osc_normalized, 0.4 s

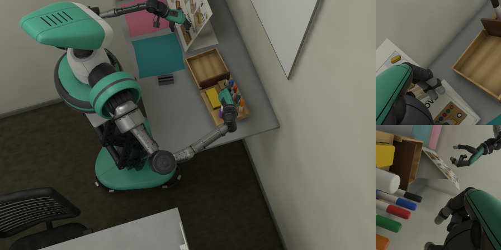R 491 -346 208, 88 22 -43, -23 97 2, 17, tips 15 24 124, 15 69 126, 6 44 74, -10 40 66, -21 39 59. L 490 104 182, 7 -4 -100, -82 57 -9, 40, tips 15 -19 124, 24 -74 126, 6 -74 126, -9 -40 66, -21 -39 59. Base. Camera -109 -955 1761, 20 35 -92, 83 -56 -4

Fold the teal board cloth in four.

[0.000, 0.000, 0.000, 0.000, 0.000, 0.000, 0.64, 0.000, 0.000, 0.000, 0.000, 0.000, 0.000, 0.000, 0.000, 0.000, 0.000, 0.000, 0.000, 0.000, 0.000, 0.000, -0.002, 0.002, -0.001, 0.000, 0.000, 0.000, 0.17, 0.000, 0.000, 0.000, 0.000, 0.000, 0.000, 0.000, 0.000, 0.000, 0.000, 0.000, 0.000, 0.000, 0.000, 0.000, -0.002, 0.042, 0.118]
